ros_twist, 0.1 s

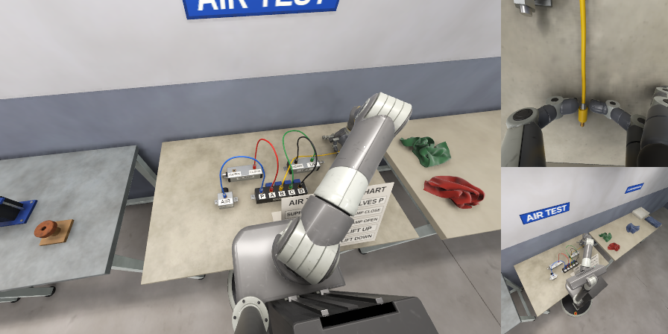R 563 -457 3, 0 0 -100, 100 2 0, 16, tips 0 -22 157, 30 122 160, 0 17 160, -30 124 157. Base. Camera 8 145 848, 54 -9 -84, -16 -99 0

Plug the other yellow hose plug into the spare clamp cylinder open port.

twist: {linear: {x: 0.000, y: 0.000, z: 0.000}, angular: {x: 0.00, y: 0.00, z: 0.00}}
gripper: {position: 0.010}
thumb: {thumb_x: 0.000, thumb_y: 0.009, thumb_z: 0.008}
index: {index_x: 0.000, index_y: 0.000, index_z: 0.000}
middle: {middle_x: 0.000, middle_y: -0.019, middle_z: 0.008}
ring: {ring_x: 0.000, ring_y: 0.000, ring_z: 0.000}
cmd_vel: {linear: {x: 0.000, y: 0.000}, angular: {z: 0.00}}
